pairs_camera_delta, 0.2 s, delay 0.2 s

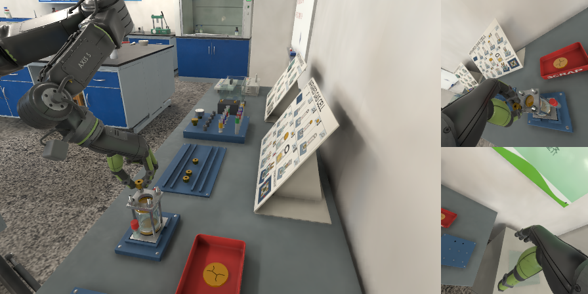R -299 16 54, -1 88 48, 90 22 -38, 96, tips 15 -12 123, 21 106 124, 4 106 125, -13 107 122, -28 104 102. L -179 76 550, 3 81 59, -94 22 -25, 10, tips 15 -35 124, 23 -60 125, 7 -61 125, -10 -43 56, -22 -42 51. Base. Camera 467, 1 -88 -48

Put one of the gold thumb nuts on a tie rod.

R: position x=+1 y=-1 z=+2 rotation rx=-0.1 ry=+0.0 rz=+0.1 | L: position x=+1 y=+0 z=+4 rotation rx=-1.1 ry=+43.9 rz=+23.9 grip=-10 thumb thumb_x=+1 thumb_y=-16 thumb_z=-6 index index_x=-1 index_y=+7 index_z=-3 middle middle_x=+0 middle_y=+8 middle_z=-4 ring ring_x=+0 ring_y=+0 ring_z=+0 little little_x=+0 little_y=+0 little_z=+0 | base forward=+0 left=+0 turn_left=+0.0
